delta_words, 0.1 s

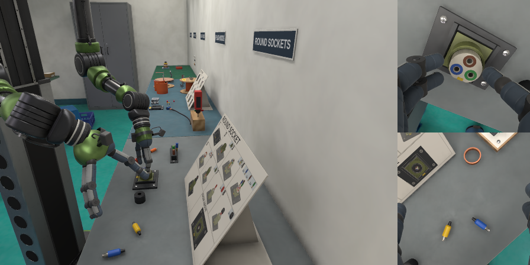R -177 331 476, 51 83 -25, -52 6 -85, 126, tips 0 -75 146, 12 74 147, -12 74 147. L -204 460 833, -3 100 4, 46 5 -88, 42, tips 0 30 146, 12 -30 147, -12 -29 147. Base. Camera 531, 0 37 93, 100 0 0

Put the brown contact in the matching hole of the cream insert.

R right 0 tipaway 0 L right 18 up 16 away 30 tipaway 1 ccw 3 tipright 1 close 7t500497499i500503499m500503499 B500500500
